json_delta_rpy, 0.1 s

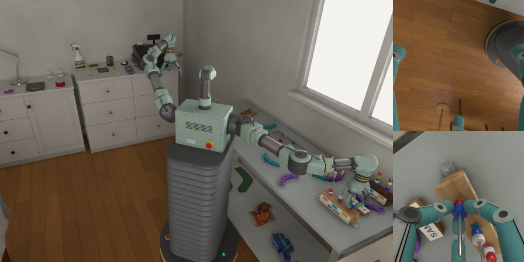R -114 -787 94, -1 -1 -100, 25 97 -1, 16, tips 0 -16 146, 14 8 147, -14 8 147. L 498 414 398, 0 0 -100, 0 -100 0, 142, tips 0 82 147, 71 -41 147, -71 -41 147. Base. Camera -1323 -427 1044, 82 29 -49, 34 -94 2

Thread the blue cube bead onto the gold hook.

{"right": {"thumb": {"thumb_x": 0.0, "thumb_y": -2.0, "thumb_z": 0.0}, "index": {"index_x": 1.9, "index_y": 1.2, "index_z": 0.1}, "middle": {"middle_x": -2.1, "middle_y": 1.1, "middle_z": 0.1}}}
